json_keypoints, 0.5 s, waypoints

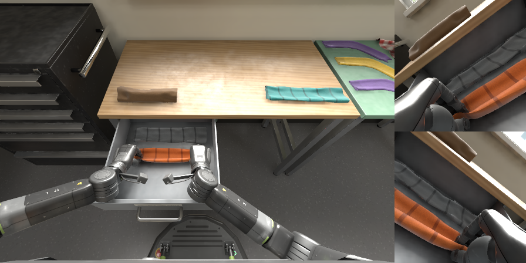R 408 11 666, 30 5 -95, 95 0 30, 0, tips 14 37 126, 20 51 126, 4 52 127, -13 47 122, -28 49 109. L 408 240 666, 29 -6 -95, -96 0 -29, 0, tips 15 -37 125, 22 -52 126, 4 -50 126, -13 -47 122, -28 -49 109. Base. Head 0 52. Camera 104 2 1323, 55 0 -83, 0 -100 0
{"right": {"points": [372.3, 5.2, 780.8, 398.4, 11.1, 663.4, 417.5, 11.1, 669.3], "thumb": [14.2, 36.7, 125.7], "index": [20.1, 50.6, 125.7], "middle": [4.0, 51.9, 127.1], "ring": [-12.8, 47.3, 121.8], "little": [-28.0, 48.7, 108.7]}, "left": {"points": [373.4, 247.0, 781.0, 398.8, 239.9, 663.5, 417.9, 240.0, 669.3], "thumb": [14.8, -37.0, 125.4], "index": [21.6, -51.7, 126.0], "middle": [3.8, -50.1, 126.0], "ring": [-13.0, -47.3, 121.8], "little": [-27.6, -48.9, 109.4]}, "base": [0.0, 0.0, 0.000], "head": [0.000, 0.907]}

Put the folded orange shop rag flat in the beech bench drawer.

{"right": {"points": [386.2, 5.9, 780.0, 412.2, 11.8, 662.6, 431.3, 11.8, 668.6], "thumb": [16.8, 59.7, 117.7], "index": [19.5, 37.4, 120.7], "middle": [4.6, 43.6, 123.1], "ring": [-12.7, 47.1, 121.7], "little": [-28.0, 48.6, 108.7]}, "left": {"points": [388.2, 247.1, 780.6, 413.5, 240.0, 663.0, 432.7, 240.0, 668.9], "thumb": [16.6, -58.5, 117.4], "index": [20.3, -39.4, 121.2], "middle": [4.9, -43.1, 122.6], "ring": [-13.0, -47.2, 121.7], "little": [-27.6, -48.6, 108.7]}, "base": [-0.5, 0.0, 0.000], "head": [-0.002, 0.906]}
